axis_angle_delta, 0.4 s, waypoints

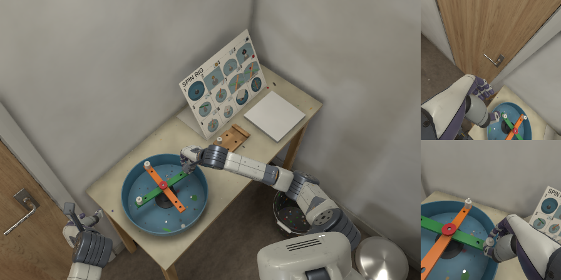R 620 -208 142, 8 24 -97, 97 -26 1, 7, tips 15 31 125, 15 63 126, 6 43 74, -10 40 66, -21 39 59. L 589 174 443, 38 -67 -64, -56 -72 42, 40, tips 15 -19 124, 21 -74 125, 4 -75 125, -12 -75 122, -28 -77 109. Camera 88 241 1470, 35 -39 -85, -74 -67 0

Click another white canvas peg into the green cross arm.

right position: 0.0 0.0 -0.2; rotation: 0.61 0.73 -0.31 0.6; gripper: 0.0; thumb: 0.5 3.6 -1.7; index: 0.7 -3.4 -1.8; middle: 0.0 0.0 -0.5; ring: 0.0 0.0 -0.5; little: 0.1 0.0 -0.3
left position: 0.0 0.0 0.0; gripper: 3.9; thumb: 0.0 0.0 0.0; index: 0.0 0.1 0.0; little: 0.0 0.0 0.0
